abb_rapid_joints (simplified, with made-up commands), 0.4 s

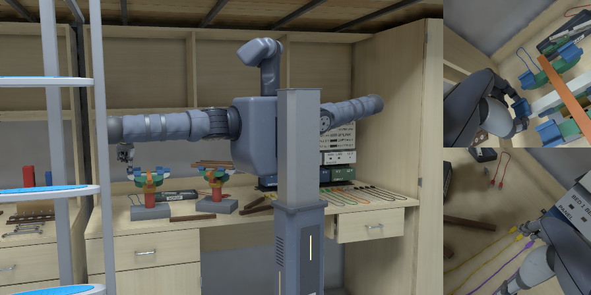R joints 15 101 -35 128 88 -35 23, 383 -325 157, -18 20 -96, 96 26 -12, 96, tips 15 -12 123, 21 106 124, 4 106 125, -13 107 122, -28 104 102. L joints 77 85 -77 109 80 -53 14, 513 411 219, 2 0 -100, -98 20 -2, 15, tips 15 -25 124, 15 -66 126, 6 -43 68, -10 -41 61, -22 -40 55. Torso joints 677. Base. Camera -1040 752 478, 89 -45 -11, -45 -89 -2
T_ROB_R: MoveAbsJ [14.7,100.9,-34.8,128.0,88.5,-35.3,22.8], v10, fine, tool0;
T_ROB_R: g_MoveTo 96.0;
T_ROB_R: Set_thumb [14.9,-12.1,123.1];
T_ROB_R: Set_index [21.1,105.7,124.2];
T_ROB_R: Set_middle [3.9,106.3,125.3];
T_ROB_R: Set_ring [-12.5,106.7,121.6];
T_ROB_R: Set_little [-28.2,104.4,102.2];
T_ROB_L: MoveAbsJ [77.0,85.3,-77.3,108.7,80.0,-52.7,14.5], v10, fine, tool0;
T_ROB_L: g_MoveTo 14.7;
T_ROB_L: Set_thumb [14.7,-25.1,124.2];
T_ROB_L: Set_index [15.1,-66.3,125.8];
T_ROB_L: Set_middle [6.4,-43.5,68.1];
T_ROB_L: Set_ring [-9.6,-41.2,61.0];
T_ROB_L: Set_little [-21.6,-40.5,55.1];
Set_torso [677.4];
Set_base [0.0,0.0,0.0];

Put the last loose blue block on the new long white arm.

T_ROB_R: Set_thumb [14.9,-12.0,123.1];
T_ROB_L: MoveAbsJ [76.4,85.2,-77.6,108.6,79.5,-51.8,14.6], v20, fine, tool0;
T_ROB_L: g_MoveTo 0.4;
T_ROB_L: Set_thumb [14.4,-30.3,123.3];
T_ROB_L: Set_index [15.5,-61.2,124.7];
T_ROB_L: Set_middle [6.3,-43.5,68.4];
T_ROB_L: Set_ring [-9.7,-40.8,61.7];
T_ROB_L: Set_little [-21.4,-40.6,55.2];
Set_base [-0.1,0.0,0.0];
